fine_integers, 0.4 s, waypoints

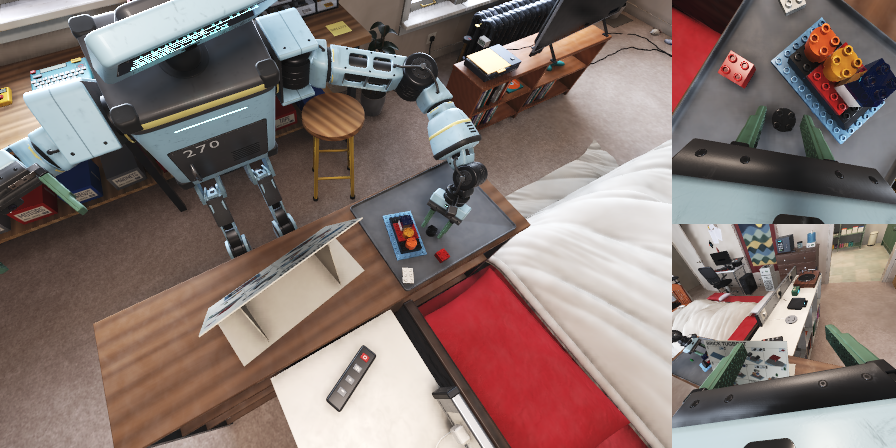R 387 -299 489, 86 39 -34, 42 -91 2, 110. L 520 475 28, 13 -39 -91, -94 -34 1, 48. Base. Camera 775 -24 896, -42 24 -87, 48 88 1
38729,-29901,48941,-23419,-5361,-16470,11000,51956,47538,2765,23335,-16342,4955,4833,0,0,0

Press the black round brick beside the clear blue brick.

38725,-29897,48943,-23420,-5362,-16472,11000,51967,47466,2655,23335,-16345,4956,833,-1,-9,-2
